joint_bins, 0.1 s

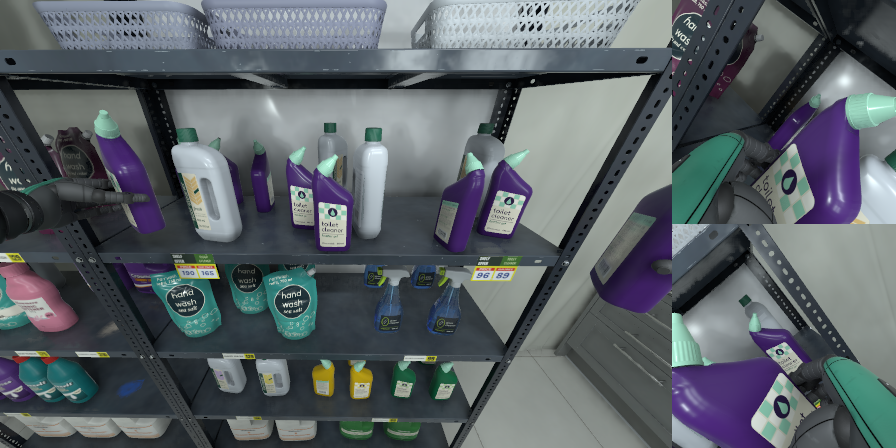R joints -7 31 65 134 88 -81 62, 333 -390 147, 55 80 -25, 82 -57 0, 80, tips 14 -1 126, 20 93 126, 3 93 126, -13 94 122, -27 92 108. L joints 2 52 32 123 52 -58 91, 499 399 155, 76 -59 -26, -62 -79 -1, 80, tips 15 -1 125, 20 -97 127, 3 -95 126, -13 -94 122, -28 -95 107. Torso joints 431. Base. Camera 94 1 299, 89 1 -46, 1 -100 0

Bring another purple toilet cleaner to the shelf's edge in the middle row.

128 128 128 128 128 128 128 172 127 128 128 128 128 128 127 127 128 128 128 128 128 128 128 123 122 133 140 118 121 136 172 128 128 128 128 128 128 128 128 128 128 128 128 128 128 128 128 128 128 128
